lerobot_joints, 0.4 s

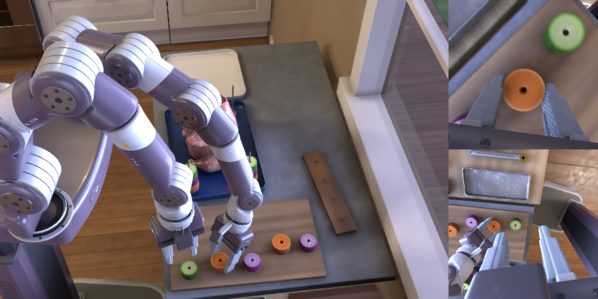R joints 3 1 37 117 0 24 60, 334 -204 1134, 0 0 -100, -89 -45 0, 40. L joints -23 84 16 59 37 35 35, 407 -44 837, -26 -27 -93, -71 70 0, 49. Torso joints 907. Base. Camera 465 -837 2195, -4 65 -76, 100 7 0
{"right_j1.pos": 3.0, "right_j2.pos": 1.3, "right_j3.pos": 37.3, "right_j4.pos": 117.5, "right_j5.pos": 0.1, "right_j6.pos": 23.6, "right_j7.pos": 60.2, "right_grip.pos": 43, "left_j1.pos": -23.1, "left_j2.pos": 84.0, "left_j3.pos": 16.1, "left_j4.pos": 58.9, "left_j5.pos": 37.4, "left_j6.pos": 35.1, "left_j7.pos": 34.9, "left_grip.pos": 53, "t1.pos": 906.7, "forward.pos": 0.0, "left.pos": 0.0, "turn_left.pos": 0.0}

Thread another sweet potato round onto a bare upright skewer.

{"right_j1.pos": 2.9, "right_j2.pos": 1.4, "right_j3.pos": 37.2, "right_j4.pos": 117.4, "right_j5.pos": 0.1, "right_j6.pos": 23.7, "right_j7.pos": 60.4, "right_grip.pos": 43, "left_j1.pos": -17.2, "left_j2.pos": 76.7, "left_j3.pos": 16.3, "left_j4.pos": 63.9, "left_j5.pos": 35.3, "left_j6.pos": 36.9, "left_j7.pos": 36.5, "left_grip.pos": 50, "t1.pos": 906.7, "forward.pos": 0.0, "left.pos": -0.2, "turn_left.pos": 0.0}
